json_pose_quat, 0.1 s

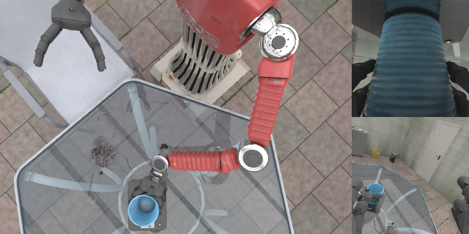R 518 -70 541, 68 72 -11, 69 -59 42, 126, tips 18 -74 147, 18 74 147, -18 74 147, -18 -74 147. L 735 369 100, 80 40 -44, -44 90 0, 90, tips 18 54 147, 18 -52 147, -18 -56 147, -18 56 147. Camera 445 248 1164, -5 -6 -100, -74 67 -1
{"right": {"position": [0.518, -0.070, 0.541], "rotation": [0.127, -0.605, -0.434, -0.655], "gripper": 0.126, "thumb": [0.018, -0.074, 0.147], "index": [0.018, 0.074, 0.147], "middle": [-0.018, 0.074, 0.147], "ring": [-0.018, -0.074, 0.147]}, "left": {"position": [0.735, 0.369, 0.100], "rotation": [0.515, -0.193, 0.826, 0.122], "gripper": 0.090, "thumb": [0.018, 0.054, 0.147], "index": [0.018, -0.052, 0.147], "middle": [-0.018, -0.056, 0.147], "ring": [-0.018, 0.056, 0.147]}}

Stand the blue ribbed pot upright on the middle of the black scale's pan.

{"right": {"position": [0.518, -0.070, 0.542], "rotation": [0.127, -0.604, -0.434, -0.656]}, "left": {"position": [0.735, 0.369, 0.096], "rotation": [0.515, -0.192, 0.826, 0.122], "gripper": 0.076, "thumb": [0.018, 0.017, 0.142], "index": [0.019, 0.002, 0.135], "middle": [-0.017, -0.003, 0.138], "ring": [-0.017, 0.002, 0.137]}}
